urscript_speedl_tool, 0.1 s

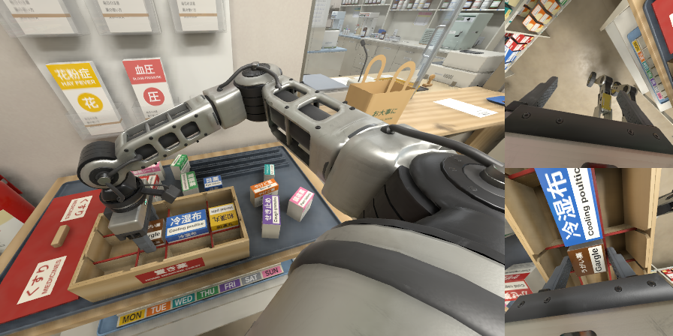R -237 397 228, 0 100 1, 27 0 -96, 66. L -422 270 -163, 0 100 0, 56 0 83, 110. Base. Head -46 41. Camera 466, 0 65 76, 100 0 0

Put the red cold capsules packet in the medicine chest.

speedl(in_tool([0.003, -0.009, -0.101, 0.00, 0.00, 0.00]), a=5) # right
rq_move(101) # right
speedl(in_tool([0.000, 0.000, 0.000, 0.00, 0.00, 0.00]), a=5) # left
rq_move(0) # left
set_base([0.000, 0.000, 0.00])
set_head([0.00, 0.00])
